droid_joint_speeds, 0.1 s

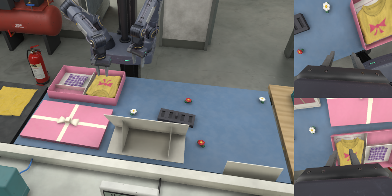R joints -11 49 28 76 -39 75 -132, 513 -6 230, 0 0 -100, 0 -100 0, 39. L joints -34 14 -25 116 -17 56 -9, 373 184 231, 0 0 -100, -48 -88 0, 55. Torso joints 557. Base. Camera 1703 462 1213, -72 -12 -69, -17 99 0

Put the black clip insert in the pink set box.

[-0.01, 0.02, 0.00, -0.02, 0.00, 0.01, 0.00, 0.64, 0.01, 0.01, 0.00, -0.01, 0.01, 0.00, -0.02, 0.50, 0.000, 0.070, 0.337, 0.00]
